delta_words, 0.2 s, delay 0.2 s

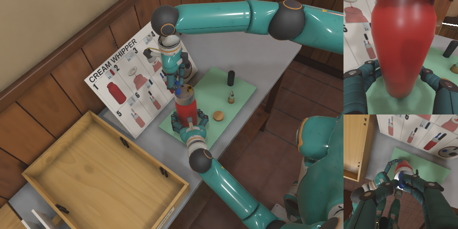R -65 636 522, 0 100 -1, 26 1 97, 6, tips 0 -13 145, 12 10 146, -12 10 146. L -42 826 524, -16 33 93, 98 -1 18, 69, tips 0 43 145, 12 -43 146, -12 -44 146. Base. Camera 892, -10 84 54, 99 12 0

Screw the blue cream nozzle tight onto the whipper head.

R left 1 up 1 away 1 cw 44 close 6t500512495i500491496m500491496 L right 0 tipaway 0 close 15t500469492i500526495m500526495 B500500500
